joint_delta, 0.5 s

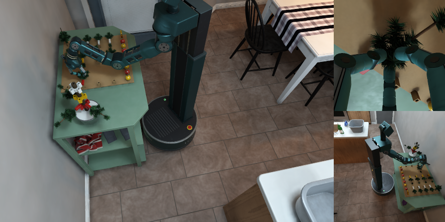R joints 39 53 74 17 -97 154, 532 -334 900, -11 1 -99, -99 11 12, 19, tips 0 -13 151, 15 9 152, -19 11 152. Torso joints 556. Base. Camera 684 814 2048, -33 -42 -85, -81 59 2

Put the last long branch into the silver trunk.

R486514515470477502485t500511495i484491492m517491491 B500500500
